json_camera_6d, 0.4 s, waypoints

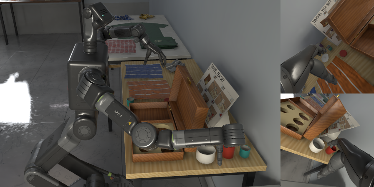R 313 232 1179, 3 80 60, 10 -60 80, 96, tips 15 -12 123, 23 106 124, 6 106 125, -10 40 67, -22 39 61. L 85 -177 1785, 1 89 45, -96 -12 26, 96, tips 15 12 123, 21 -106 124, 4 -106 125, -13 -107 122, -28 -104 102. Base. Camera 870, -1 -89 -45
{"right": {"position": [0.313, 0.232, 1.179], "rotation": [-0.994, -0.038, 0.100, 0.103, -0.596, 0.796], "gripper": 0.096, "thumb": [0.015, -0.012, 0.123], "index": [0.023, 0.106, 0.124], "middle": [0.006, 0.106, 0.125], "ring": [-0.010, 0.040, 0.067], "little": [-0.022, 0.039, 0.061]}, "left": {"position": [0.085, -0.177, 1.785], "rotation": [-0.282, 0.432, -0.857, -0.959, -0.121, 0.255], "gripper": 0.096, "thumb": [0.015, 0.012, 0.123], "index": [0.021, -0.106, 0.124], "middle": [0.004, -0.106, 0.125], "ring": [-0.013, -0.107, 0.122], "little": [-0.028, -0.104, 0.102]}, "base": [0.000, 0.000, 0.000]}

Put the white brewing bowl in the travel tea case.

{"right": {"position": [0.297, 0.226, 1.296], "rotation": [-0.954, -0.236, 0.182, 0.271, -0.433, 0.860], "gripper": 0.096, "thumb": [0.015, -0.012, 0.123], "index": [0.023, 0.106, 0.124], "middle": [0.006, 0.106, 0.125], "ring": [-0.011, 0.040, 0.067], "little": [-0.021, 0.039, 0.060]}, "left": {"position": [0.085, -0.177, 1.786], "rotation": [-0.282, 0.432, -0.857, -0.959, -0.119, 0.256], "gripper": 0.096, "thumb": [0.015, 0.012, 0.123], "index": [0.021, -0.106, 0.124], "middle": [0.004, -0.106, 0.125], "ring": [-0.013, -0.107, 0.122], "little": [-0.028, -0.104, 0.102]}, "base": [0.000, 0.000, 0.000]}
